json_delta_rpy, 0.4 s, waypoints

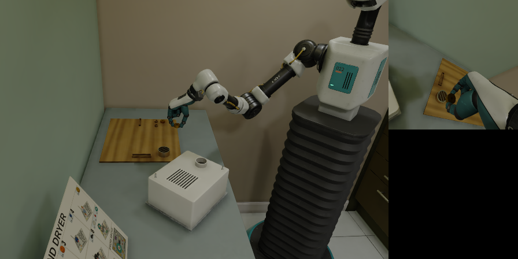R 499 -472 181, 1 0 -100, 56 -83 1, 11, tips 15 28 124, 15 63 125, 6 45 62, -10 43 55, -22 42 50. Base. Camera 1311 260 761, -69 -54 -48, -65 76 8

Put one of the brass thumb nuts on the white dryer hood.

{"arm": {"position": {"x": 5.1, "y": 1.8, "z": -1.6}, "rotation": {"roll": 0.2, "pitch": 0.4, "yaw": -0.2}, "grip": 0.00, "thumb": {"thumb_x": 1.7, "thumb_y": 18.1, "thumb_z": -5.0}, "index": {"index_x": 3.1, "index_y": -16.5, "index_z": -5.6}, "middle": {"middle_x": 0.0, "middle_y": 0.1, "middle_z": 0.1}, "ring": {"ring_x": 0.2, "ring_y": -0.6, "ring_z": 0.1}, "little": {"little_x": 0.8, "little_y": -1.0, "little_z": 0.8}}, "base": {"forward": 74.1, "left": 32.3, "turn_left": -4.4}}
